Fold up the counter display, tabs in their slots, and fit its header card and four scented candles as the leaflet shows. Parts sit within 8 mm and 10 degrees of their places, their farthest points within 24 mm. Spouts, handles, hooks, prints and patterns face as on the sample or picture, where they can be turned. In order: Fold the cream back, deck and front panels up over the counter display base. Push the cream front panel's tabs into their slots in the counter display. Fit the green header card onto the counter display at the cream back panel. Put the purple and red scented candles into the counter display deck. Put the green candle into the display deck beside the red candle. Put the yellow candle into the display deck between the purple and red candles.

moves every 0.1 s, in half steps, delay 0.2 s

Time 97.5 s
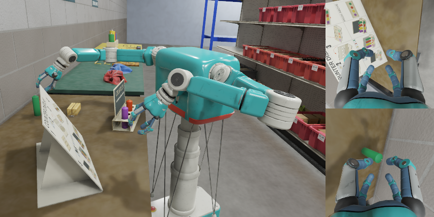C520 R348590556440577477424455546044t500471623i528500623m500529623r471500623e424554627 L481581438436577508562545564044t500529623i528500623m500472623r471500623e582552407

hold
hold
R489512496 B500500500
R473528491
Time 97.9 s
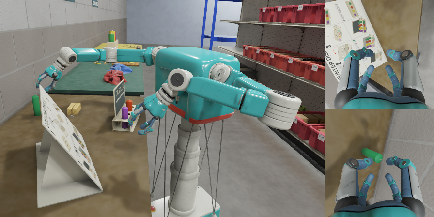C520 R348590556440577477424455546044t500471623i528500623m500529623r471500623e424554626 L481581438436577508562545564044t500529623i528500623m500472623r471500623e582552407

R468538491
R468540491499500502500
R478542494
R489540498
